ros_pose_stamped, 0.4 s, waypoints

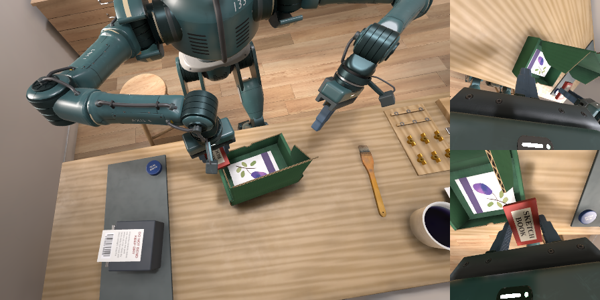R 432 -99 132, -1 0 -100, 14 -99 0, 54. L 439 179 158, 27 -42 -87, 31 -82 49, 0. Base. Camera 670 -79 680, -40 2 -91, 24 97 -9
right_pose: {position: {x: 0.4319, y: -0.0994, z: 0.1325}, orientation: {x: 0.998, y: 0.070, z: -0.003, w: 0.001}}
right_gripper: {position: 0.0540}
left_pose: {position: {x: 0.4392, y: 0.1795, z: 0.1579}, orientation: {x: 0.948, y: 0.186, z: 0.096, w: 0.238}}
left_gripper: {position: 0.0000}
base: {forward: 0.0000, left: 0.0000, turn_left: 0.000}

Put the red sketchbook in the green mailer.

right_pose: {position: {x: 0.4467, y: -0.0097, z: 0.1087}, orientation: {x: 0.999, y: 0.036, z: -0.002, w: 0.002}}
right_gripper: {position: 0.0493}
left_pose: {position: {x: 0.4392, y: 0.1795, z: 0.1580}, orientation: {x: 0.948, y: 0.186, z: 0.096, w: 0.239}}
left_gripper: {position: 0.0003}
